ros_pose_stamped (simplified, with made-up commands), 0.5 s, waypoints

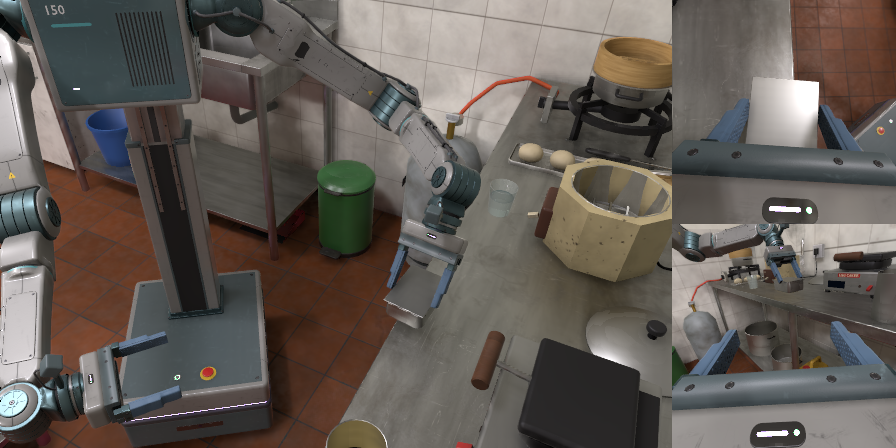R 661 80 86, -26 97 0, 97 26 -1, 105. L 568 513 91, 45 -42 -79, -68 -73 0, 78. Camera 1233 258 793, -78 13 -62, 16 99 0
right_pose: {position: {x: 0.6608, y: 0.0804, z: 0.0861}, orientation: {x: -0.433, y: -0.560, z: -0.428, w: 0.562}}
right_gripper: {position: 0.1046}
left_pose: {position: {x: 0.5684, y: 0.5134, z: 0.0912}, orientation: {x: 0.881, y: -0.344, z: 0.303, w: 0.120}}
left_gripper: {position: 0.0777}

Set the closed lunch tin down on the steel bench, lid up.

right_pose: {position: {x: 0.6608, y: 0.0803, z: 0.0861}, orientation: {x: -0.433, y: -0.561, z: -0.429, w: 0.561}}
left_pose: {position: {x: 0.5519, y: 0.5929, z: 0.0561}, orientation: {x: 0.902, y: -0.283, z: 0.310, w: 0.098}}
left_gripper: {position: 0.0679}
